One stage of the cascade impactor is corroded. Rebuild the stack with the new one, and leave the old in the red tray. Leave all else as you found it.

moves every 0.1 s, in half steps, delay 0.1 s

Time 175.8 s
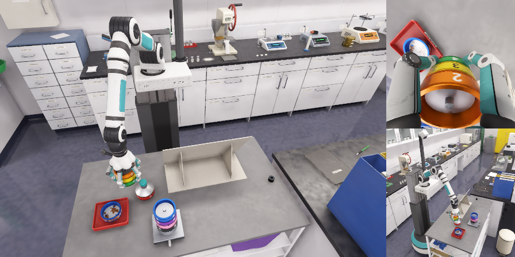C540 R428698402500600497597500523081t500450646i548485646m528539646r472538646l454485646e434562476

R574454434i453516476m472460476
R574454434
R576454434
R576454432
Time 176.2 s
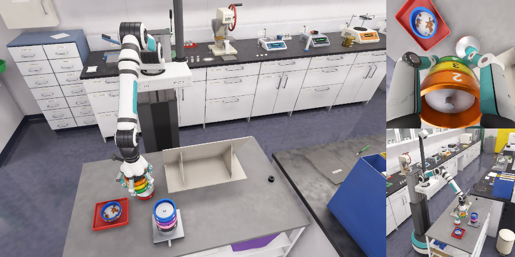C540 R445690387500600497597501523081t500450646i548485646m528539646r473538646l454485646e442568472

R574456434
R573458435
R571462437
R562470443
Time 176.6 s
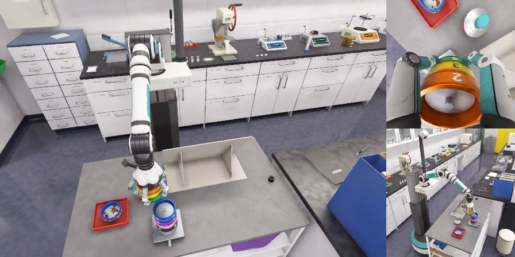C540 R461684372500600497597501523081t500450646i548485646m528539646r473538646l454486646e450579467

R553480454
R534490469
R520496481
R506500492
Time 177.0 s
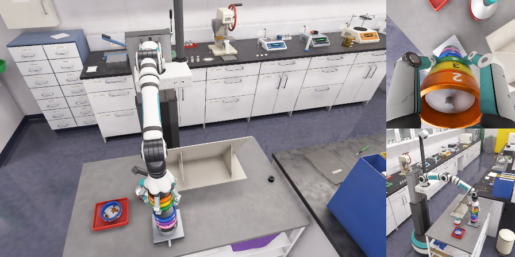C540 R470684365500600497597501523081t500450646i548485646m528539646r473538646l454486646e454592464

R502498500
R499494502t500533488i453517476m471460476
hold
R499488502
hold
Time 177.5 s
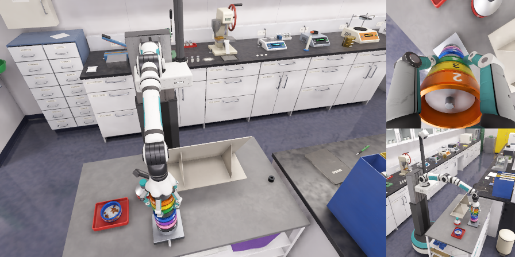C540 R470685364500600497597500523081t500450646i548485646m528539646r473538646l454486646e454593464

R499490504m471460475r530462475l544517477
R499500504
R499510504
R499520502
R499522502
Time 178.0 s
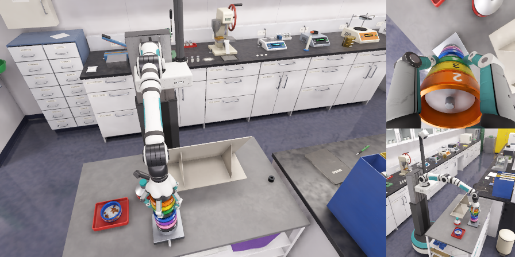C540 R470689364500600497597500523081t500450646i548485646m528539646r473538646l454486646e454596463

R499516504
R499506504
R499500502
R497500505
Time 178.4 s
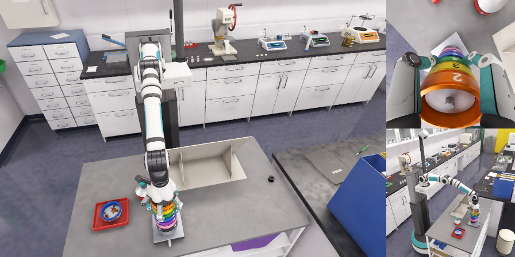C540 R470694364500600496597500523081t500450646i548485646m528539646r473538646l454486646e455600463

R497496505
hold
hold
R497502505t500517496i474510492m484478492r517478492l524509493
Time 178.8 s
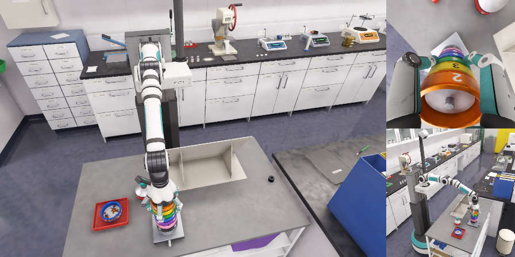C540 R470694364501600497597500523081t500450646i548485646m528539646r473539646l454486646e454600463

R497498505t500499500i499500500m500499500r500499500l501500500
Ri500500501m500500501r500500501l499500500
Ri501500500r500500499
R499498504t500500499m500499500r501500500
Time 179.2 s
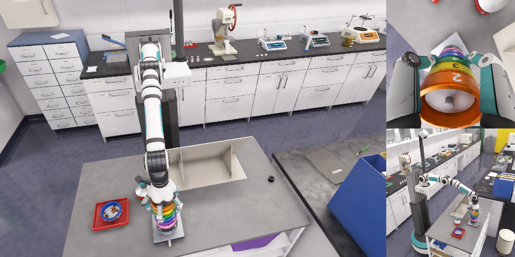C540 R470694364501600496597500523086t500447646i550485647m530541647r471540647l451485646e454600463

R499494504t500499500i500500499m500500499r500500499l501500500
R499482502t500496500i504499500m503503499r498503500l496499500
R499464502t500491501i508497500m506508500r494509500l491496500
R497438505t500489501i511496500m508511500r492511500l487495500
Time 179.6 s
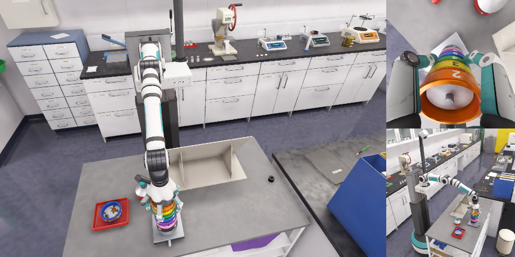C540 R470691364500600496597500523094t500443646i553484647m532544646r469543646l448484646e454598463

R497418505t500489500i511495500m508511500r492511500l488495500
R499410502t500490500i510496500m507509500r492509500l489496500
R497416503t500489500i510496500m506509500r493509500l490497500
R486430512500502500500t500489500i511496500m506509500r493509500l490497500
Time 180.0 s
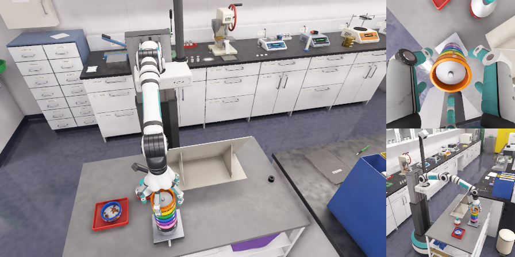C540 R470673364500600496597500523123t500429647i566479647m541556647r460556647l434479647e454587465

R472446521500504500500t500489500i511496500m507509500r493509500l489496500
R449458537500506500500t500492500m505507500r495507500
R430470550500508500500t500496500
R422482560500510500500
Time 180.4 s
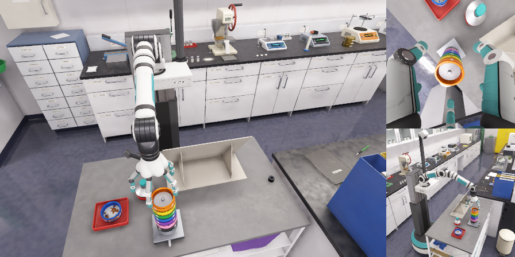C540 R460664371500600496598501518146t500418647i576475647m547565647r453565647l424475647e449571471

R426498566500510500500t500501500
R436520573500510500500
R445538579500510500500
R458552582502510500500
